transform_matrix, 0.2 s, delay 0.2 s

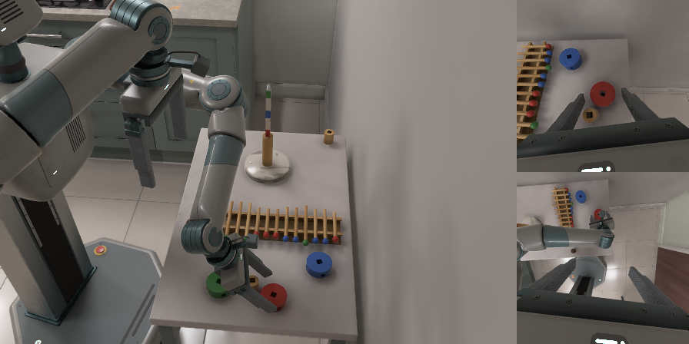R 498 -158 482, 0 0 -100, 0 -100 0, 128. L 684 -106 51, 50 21 -84, 38 -93 0, 89. Base. Camera 861 -749 1082, -22 69 -69, 95 30 0
right matrix: 1.000 0.000 -0.002 0.498 0.000 -1.000 0.001 -0.158 -0.002 -0.001 -1.000 0.482; gripper: 0.128
left matrix: 0.778 0.376 0.503 0.684 0.315 -0.927 0.206 -0.106 0.543 -0.002 -0.840 0.051; gripper: 0.089
base: 0.000 0.000 0.000

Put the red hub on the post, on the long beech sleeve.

right matrix: 1.000 0.000 -0.001 0.498 0.000 -1.000 0.000 -0.158 -0.001 0.000 -1.000 0.482
left matrix: 0.778 0.376 0.503 0.696 0.314 -0.927 0.205 -0.099 0.544 -0.002 -0.839 0.020
